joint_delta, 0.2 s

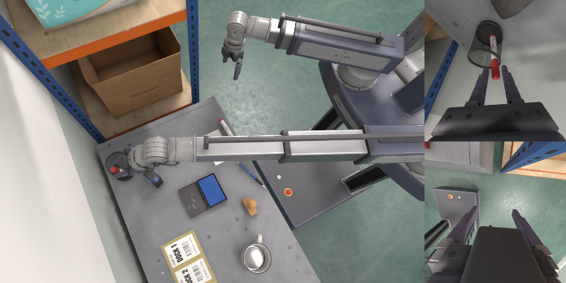R joints 39 21 13 0 -90 -39, 385 -447 919, 0 0 -100, 0 -100 0, 80. L joints -24 195 210 2 -50 13, 919 -231 973, 57 -28 -77, 24 96 -17, 30. Torso joints 668. Camera 787 113 1876, -19 -31 -93, -89 45 4

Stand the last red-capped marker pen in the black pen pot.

L500486486508536512500
